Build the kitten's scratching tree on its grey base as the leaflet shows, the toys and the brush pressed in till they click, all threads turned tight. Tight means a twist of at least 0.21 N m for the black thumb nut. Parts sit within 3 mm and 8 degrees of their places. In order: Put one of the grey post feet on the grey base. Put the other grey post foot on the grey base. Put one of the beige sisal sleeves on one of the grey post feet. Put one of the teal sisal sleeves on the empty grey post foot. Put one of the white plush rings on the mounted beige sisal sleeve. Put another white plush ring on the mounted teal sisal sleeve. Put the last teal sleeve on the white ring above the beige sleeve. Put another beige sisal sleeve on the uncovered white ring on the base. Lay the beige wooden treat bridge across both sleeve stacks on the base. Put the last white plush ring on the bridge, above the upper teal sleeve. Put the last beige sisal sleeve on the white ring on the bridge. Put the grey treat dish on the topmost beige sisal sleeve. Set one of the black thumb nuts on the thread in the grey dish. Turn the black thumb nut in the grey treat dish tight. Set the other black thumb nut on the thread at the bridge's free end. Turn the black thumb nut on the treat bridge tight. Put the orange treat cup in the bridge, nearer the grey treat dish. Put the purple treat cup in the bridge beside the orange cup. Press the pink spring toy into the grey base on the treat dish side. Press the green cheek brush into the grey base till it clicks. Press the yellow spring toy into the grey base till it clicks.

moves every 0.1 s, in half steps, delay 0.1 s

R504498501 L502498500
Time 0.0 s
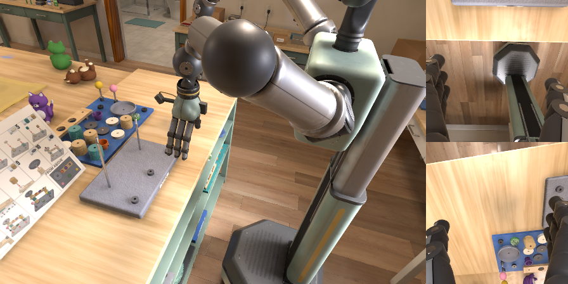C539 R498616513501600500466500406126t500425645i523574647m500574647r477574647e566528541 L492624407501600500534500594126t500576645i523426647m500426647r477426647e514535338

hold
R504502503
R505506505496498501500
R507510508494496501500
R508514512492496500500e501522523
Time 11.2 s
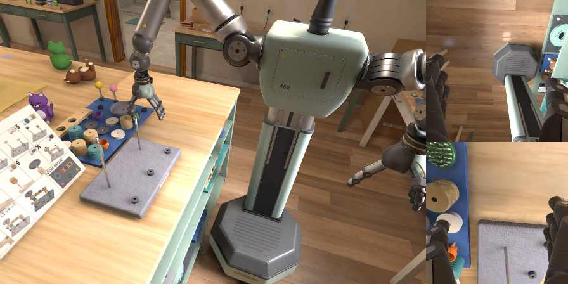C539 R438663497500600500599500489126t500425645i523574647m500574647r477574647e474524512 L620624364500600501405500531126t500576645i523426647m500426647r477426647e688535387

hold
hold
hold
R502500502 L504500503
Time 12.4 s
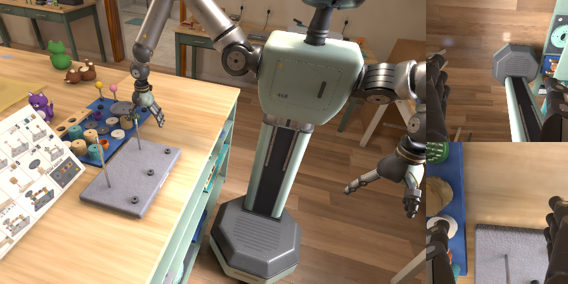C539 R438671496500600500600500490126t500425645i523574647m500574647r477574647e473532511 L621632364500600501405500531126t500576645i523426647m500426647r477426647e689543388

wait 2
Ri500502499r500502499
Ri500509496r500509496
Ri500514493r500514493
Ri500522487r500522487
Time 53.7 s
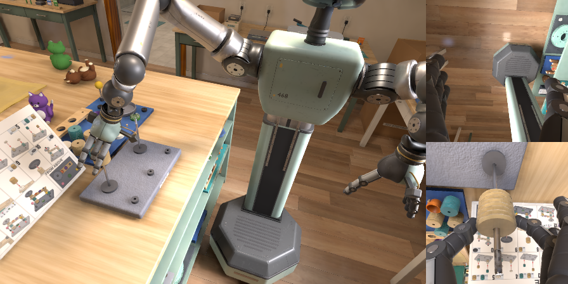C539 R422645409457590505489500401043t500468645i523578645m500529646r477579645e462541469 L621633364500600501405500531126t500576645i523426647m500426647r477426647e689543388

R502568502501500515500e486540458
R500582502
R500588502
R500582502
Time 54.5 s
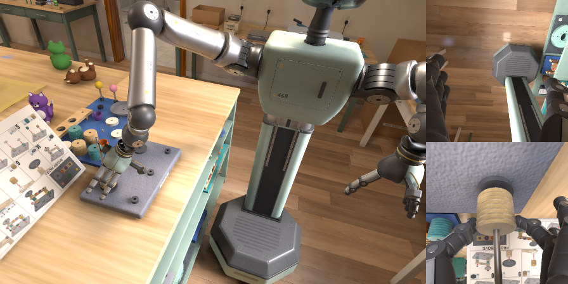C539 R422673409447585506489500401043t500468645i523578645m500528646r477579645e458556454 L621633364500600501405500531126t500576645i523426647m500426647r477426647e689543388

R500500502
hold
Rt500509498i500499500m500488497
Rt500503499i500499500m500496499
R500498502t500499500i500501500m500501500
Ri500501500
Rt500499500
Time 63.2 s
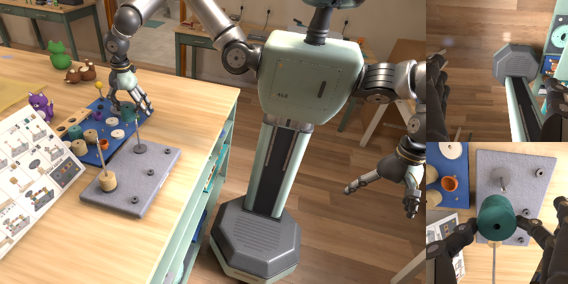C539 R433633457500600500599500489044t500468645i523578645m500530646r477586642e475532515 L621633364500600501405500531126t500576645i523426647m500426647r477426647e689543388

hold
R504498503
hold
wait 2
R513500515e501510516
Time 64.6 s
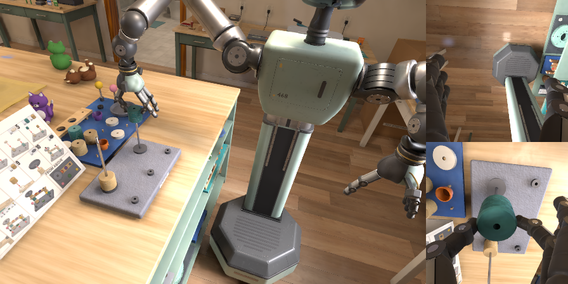C539 R438637462501600501599499489044t500468645i523578645m500530646r477587642e475536521 L621633364500600501405500531126t500576645i523426647m500426647r477426647e689543388

hold
hold
hold
hold
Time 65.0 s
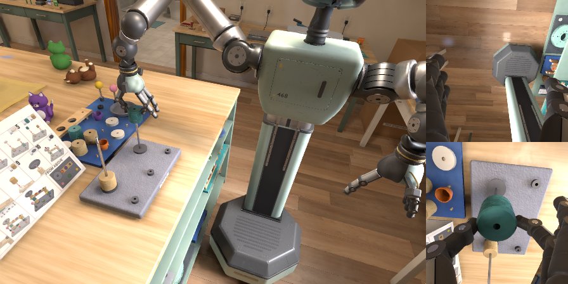C539 R438638462501600501599499489044t500468645i523578645m500530646r477587642e474536521 L621633364500600501405500531126t500576645i523426647m500426647r477426647e689543388

hold
R502518502498500502500
R502540502
R502558502496500501500
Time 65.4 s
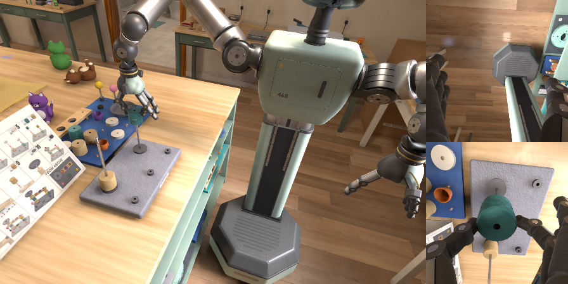C539 R438641462500600500599500489044t500468645i523578645m500530646r477587642e474537522 L621633364500600501405500531126t500576645i523426647m500426647r477426647e689543388

R501562504492500500500
R503552505481500502500
R503538507471500504500
R505532507466500505500
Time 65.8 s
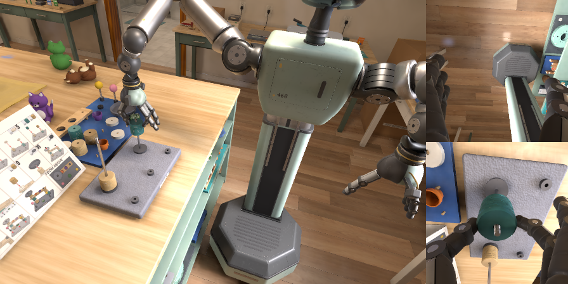C539 R437653462500599490599499489044t500468645i523578645m500530646r477587641e471544525 L621633364500600501405500531126t500576645i523426647m500426647r477426647e689543388

R505530507466500505500
R505532507467500503500
R505534507467500503500
R505536507465500503500
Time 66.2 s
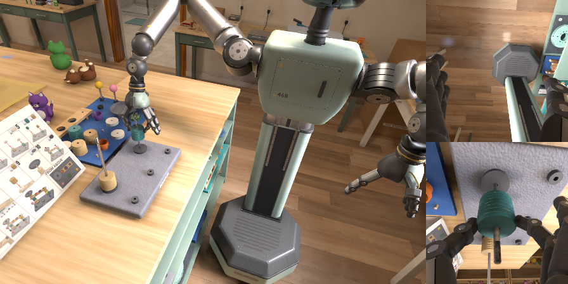C539 R438661463497594466599499489044t500468645i523578645m500529646r477587641e477549537 L621633364500600501405500531126t500576645i523426647m500426647r477426647e689543388

R503534507467500503500
R503540505477500503500
R504546503489498502500
R504540503
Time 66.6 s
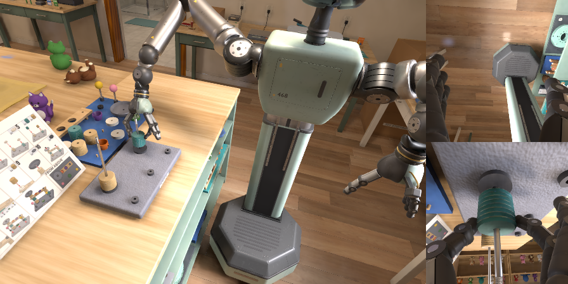C539 R438669463495585448599499489044t500468645i523578645m500529646r477587641e480557545 L621632364500600501405500531126t500576645i523426647m500426647r477426647e689543388

R504526503
R504512503
hold
R504502503
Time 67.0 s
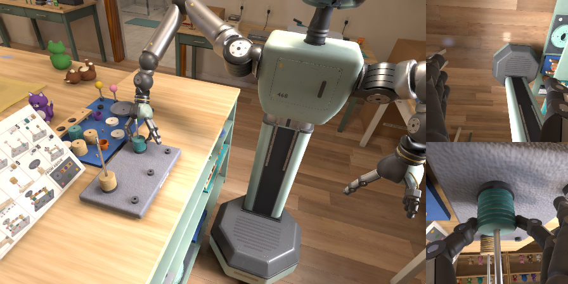C539 R438674463495585447599499490044t500468645i523578645m500529646r477587641e477560544 L621633364500600501405500531126t500576645i523426647m500426647r477426647e689543388

hold
Rt500508498m500488497r500501499
Rt500503499m500496499r500501500
Rt500499500m500501500
Rr500501499
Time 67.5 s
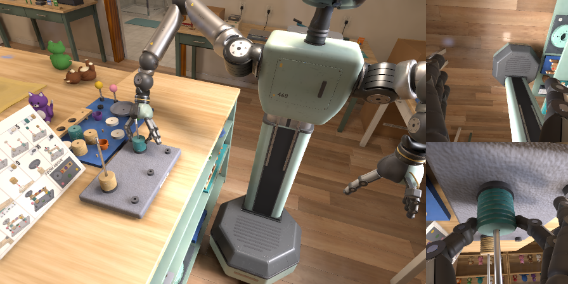C539 R438674463495585447599500490045t500467645i523578645m500530646r477586642e477560544 L621633364500600501405500531126t500576645i523426647m500426647r477426647e689543388

Rt500499500m500501500
Rr500499501
Rt500498500m500503500r500498502
Rt500494500i500508496m500507500r500505497
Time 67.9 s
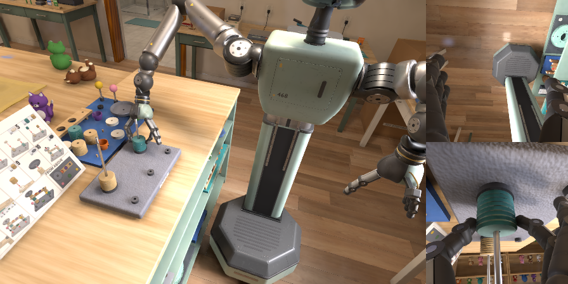C539 R438674464495585447599499490049t500465645i523578645m500532646r477587641e477560544 L621633364500600501405500531126t500576645i523426647m500426647r477426647e689543388

Rt500490500i500514492m500509500r500509494
Rt500492500i500519488r500511492
Rt500496500i500513491r500506495
Ri500511492r500504497
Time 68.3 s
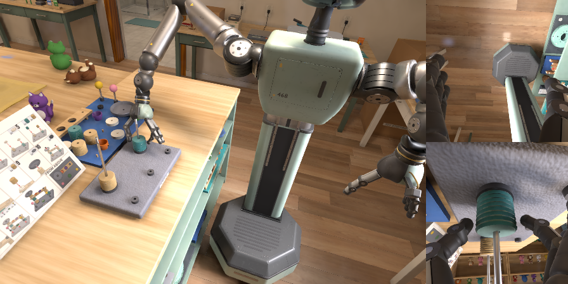C539 R438674464495585447599499490064t500458645i523593637m500540646r477594637e477560544 L621633364500600501405500531126t500576645i523426647m500426647r477426647e689543388

Ri500507495r500504496
Ri500505496r500505496
hold
Rr500504496
hold
Rr500504497
R502494502
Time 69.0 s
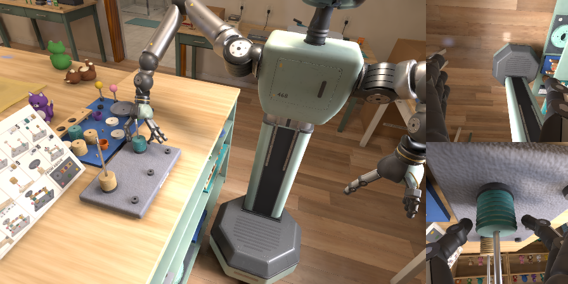C539 R438674464495585447599499490065t500457645i523602630m500540646r477595636e477560544 L621633364500600501405500531126t500576645i523426647m500426647r477426647e689543388

R503482507500502500500r500504497
R503466515500504500500r500504497
R501450535502510500500r500504496
R494442556506516499500
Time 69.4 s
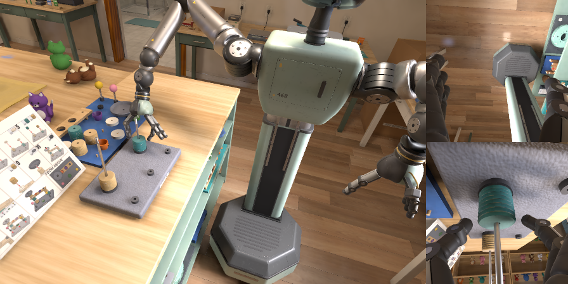C539 R438669466494585448599499487065t500457645i523602630m500540646r477599633e480558545 L621633364500600501405500531126t500576645i523426647m500426647r477426647e689543388

R477454571511524498500r500504496
R455474580513532497500r500502498e531480509
R439492577511534496500
R432504570511534496500
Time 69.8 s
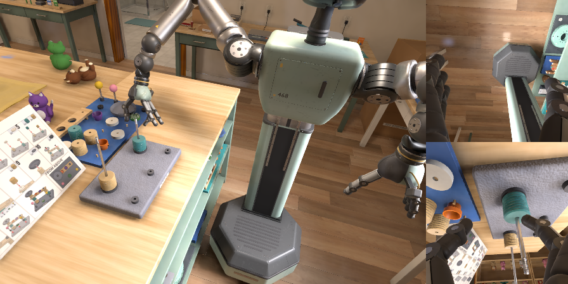C539 R431661481486589457595499468065t500457645i523602630m500540646r477598633e490550548 L621633364500600501405500531126t500576645i523426647m500426647r477426647e689543388

R432510563513536495500r500505496
R430512561514536493500
R428514559512536492500
R426516560511536494500
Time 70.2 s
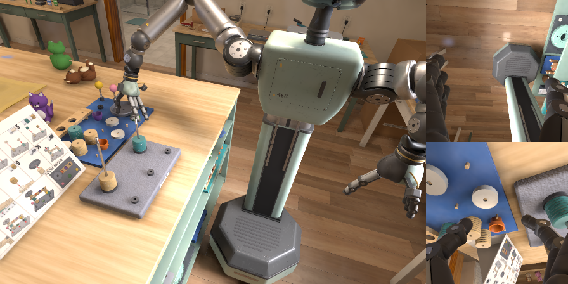C539 R415664495481593470583499444065t500457645i523602630m500540646r477600631e486551546 L621633364500600501405500531126t500576645i523426647m500426647r477426647e689543388

R426520562509532494500r500502498
R426524562509530494500
R438528552507524495500
R458528536505514497500r500502498
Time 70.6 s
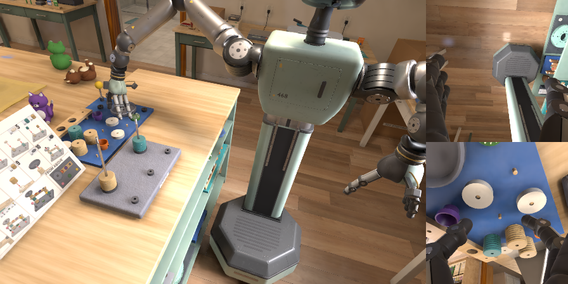C539 R399669509480596481567499426065t500457645i523602630m500540646r477601631e476555541 L621633364500600501405500531126t500576645i523426647m500426647r477426647e689543388

R479518520502508498500r500503497
hold
hold
hold
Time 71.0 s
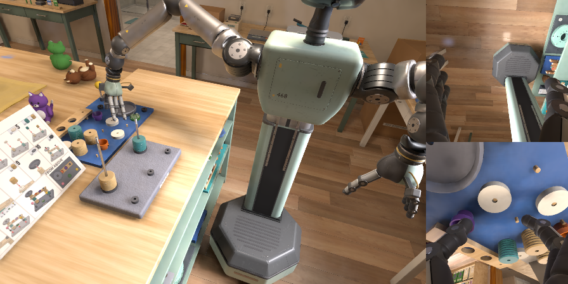C539 R394672512480597483563499423065t500457645i523602630m500540646r477601631e471559538 L621633364500600501405500531126t500576645i523426647m500426647r477426647e689543388

hold
hold
R500498500
R500498500
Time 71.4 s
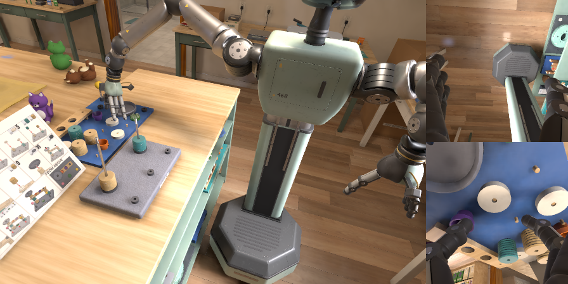C539 R394672512480597483563500423065t500457645i523602630m500540646r477601631e471559538 L621633364500600501405500531126t500576645i523426647m500426647r477426647e689543388

hold
hold
R502520502
R502542502
R500552502
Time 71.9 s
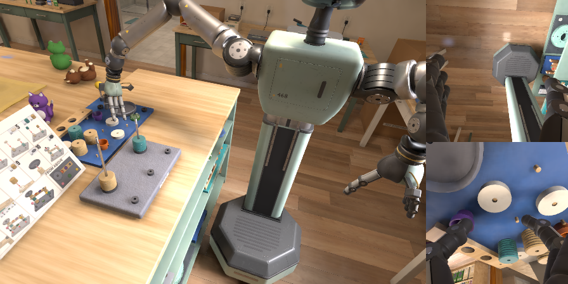C539 R394674512480597483563500423065t500457645i523602630m500540646r477601631e471560538 L621633364500600501405500531126t500576645i523426647m500426647r477426647e689543388

R499548504
R502538502
R504526503
R504512501
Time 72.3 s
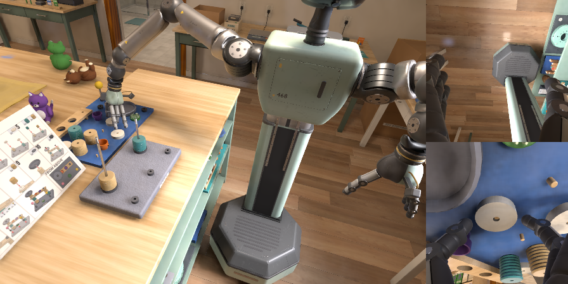C539 R394685512480597483563499423065t500457645i523602630m500540646r477601631e467566536 L621633364500600501405500531126t500576645i523426647m500426647r477426647e689543388

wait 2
Rt500501500
Rt500502500m500498500r500502498
Rt500505500m500495500
hold
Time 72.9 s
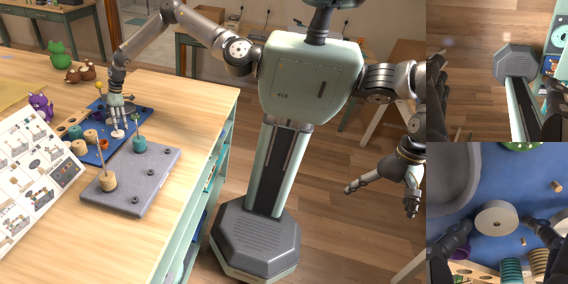C539 R394686513480596483563500423065t500457645i523602630m500540646r477600631e467567536 L621633364500600501405500531126t500576645i523426647m500426647r477426647e689543388

hold
Rt500505500m500495500
Rt500505500
Rm500495500
Rt500505500m500495500
Rt500505500m500500501
